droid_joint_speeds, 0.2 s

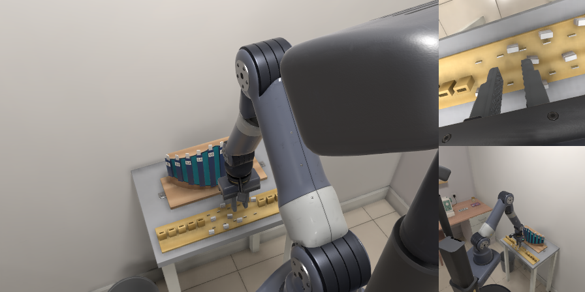R joints 22 50 103 0 27 3, 414 -146 70, -1 0 -100, 42 91 0, 25. Torso joints 583. Base. Camera -66 370 976, 53 -50 -68, -71 -70 -4

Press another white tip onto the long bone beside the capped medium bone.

[-0.03, 0.33, 0.04, 0.00, -0.41, 0.32, 0.78, 0.000, 0.000, 0.000, 0.00]
